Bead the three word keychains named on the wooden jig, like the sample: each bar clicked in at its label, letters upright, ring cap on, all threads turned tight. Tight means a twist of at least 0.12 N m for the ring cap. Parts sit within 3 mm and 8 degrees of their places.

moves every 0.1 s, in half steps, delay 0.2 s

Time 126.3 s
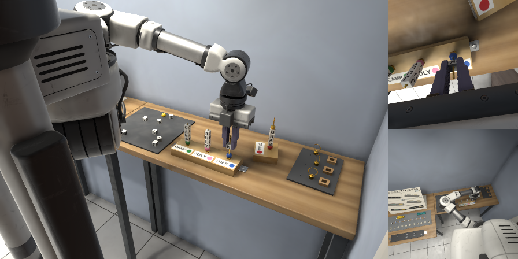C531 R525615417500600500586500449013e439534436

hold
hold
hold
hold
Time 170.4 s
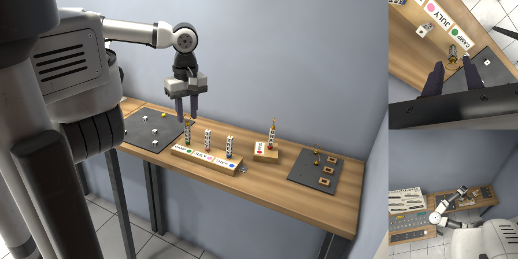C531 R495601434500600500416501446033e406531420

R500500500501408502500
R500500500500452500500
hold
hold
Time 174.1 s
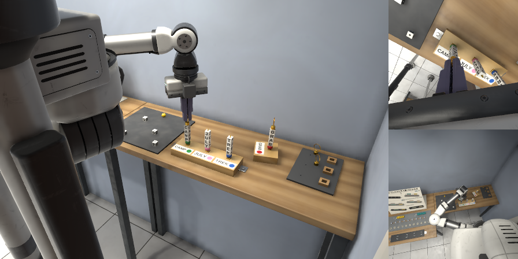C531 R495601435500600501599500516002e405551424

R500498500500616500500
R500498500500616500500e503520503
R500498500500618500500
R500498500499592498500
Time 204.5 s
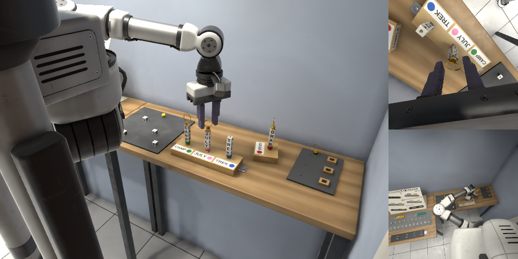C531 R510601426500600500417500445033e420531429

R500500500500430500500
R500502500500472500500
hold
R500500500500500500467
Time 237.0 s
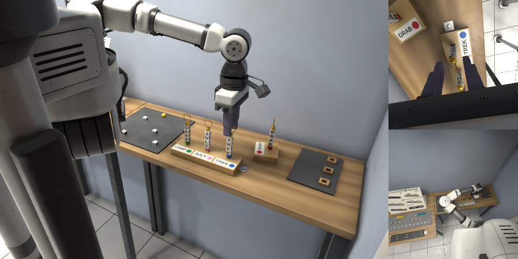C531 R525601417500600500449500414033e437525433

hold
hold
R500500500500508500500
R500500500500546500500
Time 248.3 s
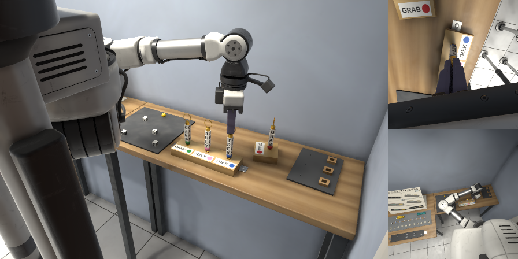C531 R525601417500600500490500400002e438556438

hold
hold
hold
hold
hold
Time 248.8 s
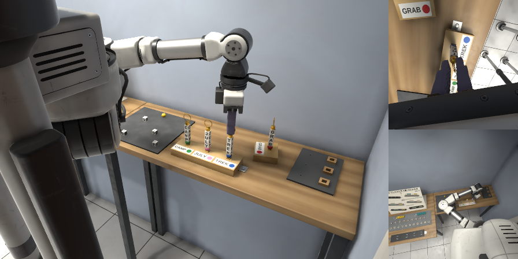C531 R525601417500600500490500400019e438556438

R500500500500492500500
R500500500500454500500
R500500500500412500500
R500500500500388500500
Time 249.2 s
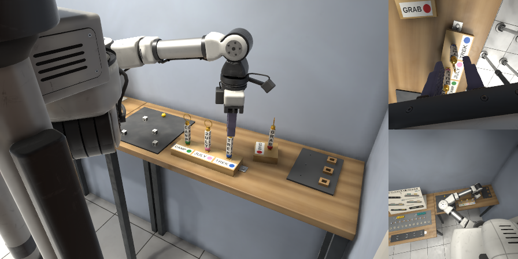C531 R525601417500600500495500400033e438556438

R500500500500384500500e502492499
R500500500501384502500
R500500500500382500500
R500500500500382500500
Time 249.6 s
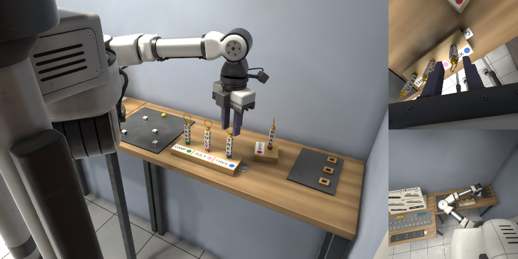C531 R525601417500600500567500426033e437554438

R500500500500384500500
R500500500498384501500e502488499
R500500500498382501500
R500500500500382500500
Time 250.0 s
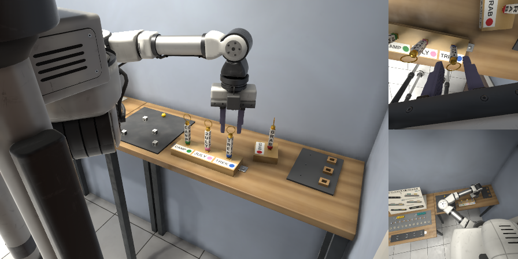C531 R525601417500600500600500500033e437551438

R500500500501384502500
R499500498501384502500e502488499
R500500500500382500500
R500500500500382500500
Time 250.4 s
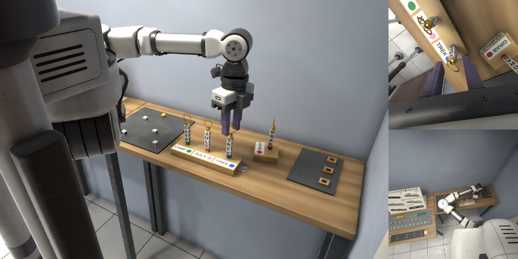C531 R525601417500600500567500574033e437547437

R500498500500384500500
R500498500500384500500
R498500501500384500500
R498502501501382502500
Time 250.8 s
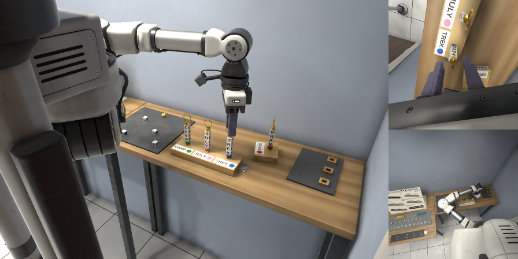C531 R525601417500600500490500600033e437544437

R500500500500382503500e503480497
R502500499500384500500
R500500500500384500500
R499500498501384502500
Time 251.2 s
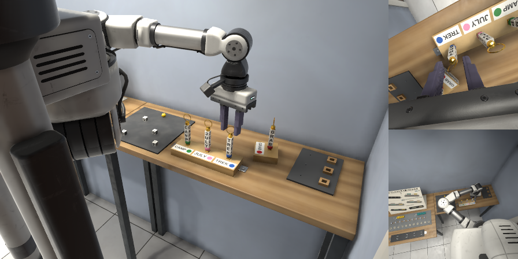C531 R525601417500600500419500559033e437539436

R500500500501382502500
R500500500500382500500e502474493
R500500500500382500500
R500500500500384500500
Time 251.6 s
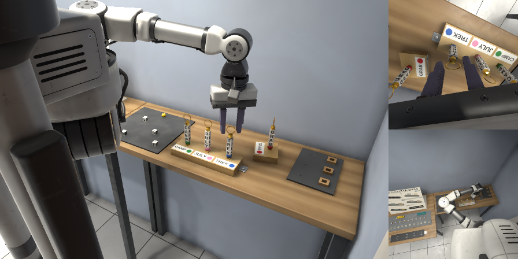C531 R525601417500600500402500480033e437533435

R500500500500392500500e503474492
R500500500500430500500
R500500500498472501500
hold
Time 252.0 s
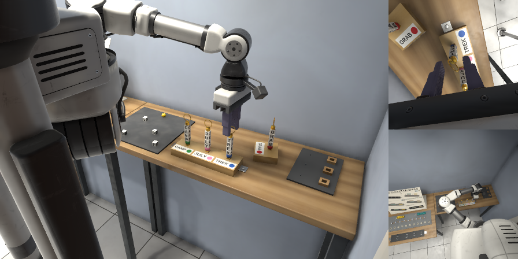C531 R525601417500600500445500417033e437528433

R500500500500500500467
hold
hold
hold
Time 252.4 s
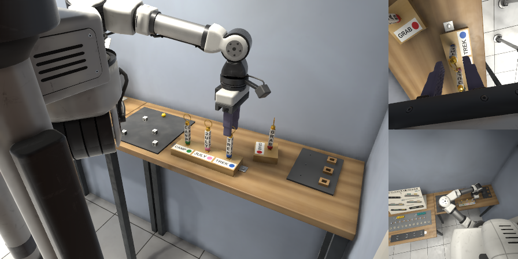C531 R525601417500600500449500414033e437527433

hold
hold
R500500500500506500500
R500500500500542500500
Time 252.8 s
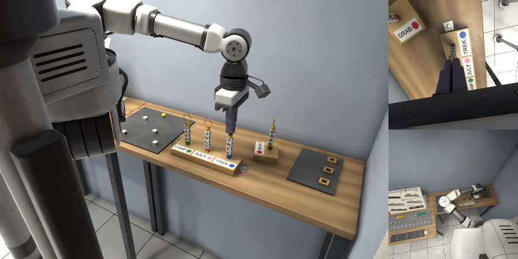C531 R525601417500600500449500414002e437527433

R500500500500580500500
R500500500500602500500
R500500500500606500500e499530508
R500498500500606500500
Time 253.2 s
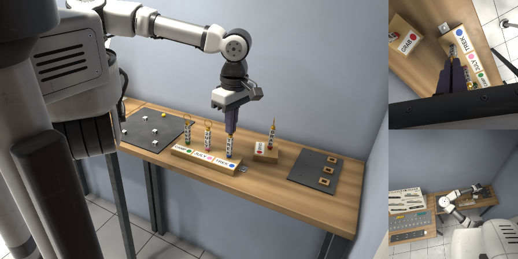C531 R525601417500600500421500439002e437529434

R500498500500604500500
R500498500500606500500
R500498500500606500500
R499498498499606498500e497530505
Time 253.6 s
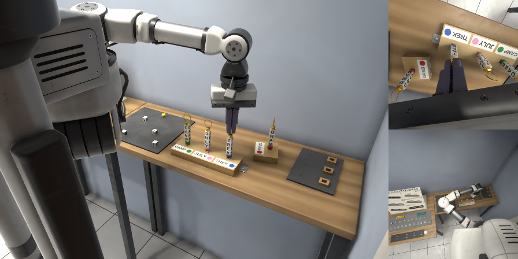C531 R525601417500600500400500509002e437535435

R499498498499606498500
R499498498500606500500
R499498498500606500500
R497498500500606500500
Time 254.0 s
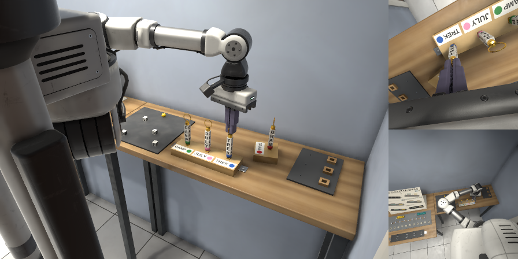C531 R525601417500600500434500575002e436540436

R497498500500606500500
R498498501498606501500
R498498501498600501500
R498498501500574500500
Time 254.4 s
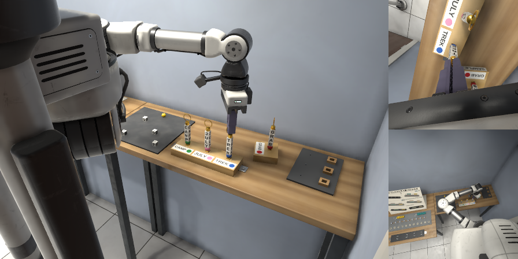C531 R525601417500600500503500600002e437544437

R498498501500544500500
hold
R498498501500506500500
hold
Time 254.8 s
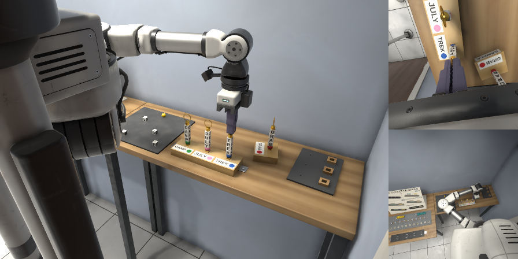C531 R525601417500600500547500588002e437546437

hold
R498498501500500500524
hold
hold
hold
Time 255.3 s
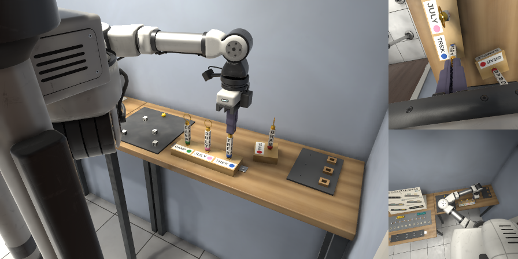C531 R525601417500600500548500588002e437546437

hold
hold
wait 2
R500476500e500496500
R498448501
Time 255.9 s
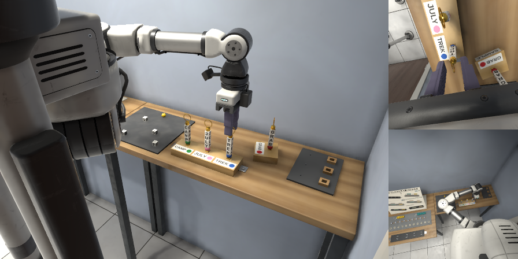C531 R525601417500600500548500588026e437546437

R491426502
R483418502500500500540
R469418500500500500540
R460426500498500501540
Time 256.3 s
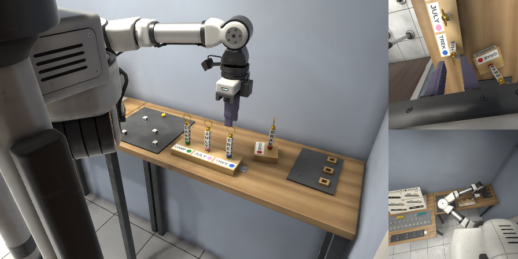C531 R524592417500600500548500588026e436542437

R460444500498500501540e461460479
R467462502500500500540e462452474
R482480500500500500540e477466483
R494494500500500500540
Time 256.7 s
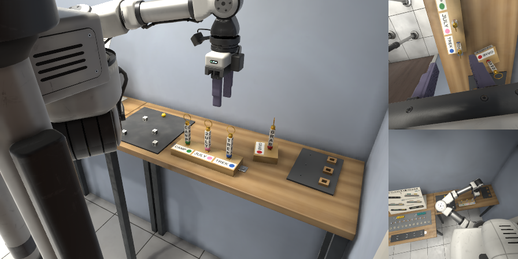C531 R517577417500600500548500588060e429535433

R501502502498500501532
hold
hold
hold
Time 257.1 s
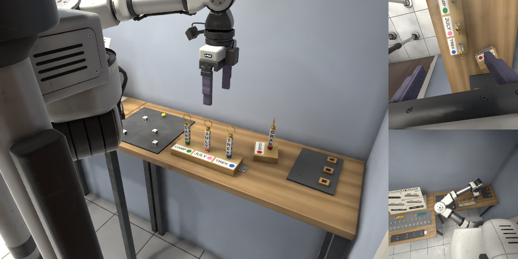C531 R515574417500600500548500588107e426530431

hold
hold
hold
hold
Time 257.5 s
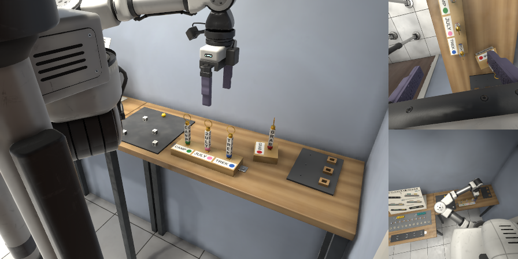C531 R515574417500600499548501588110e427530431

hold
hold
hold
hold
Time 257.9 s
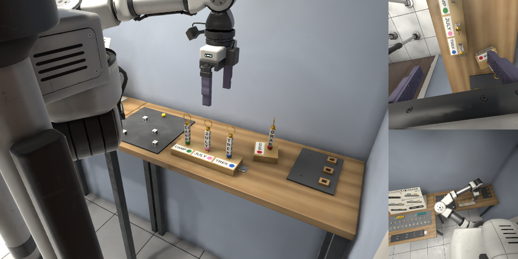C531 R515574417500600499548501588110e427530431

done
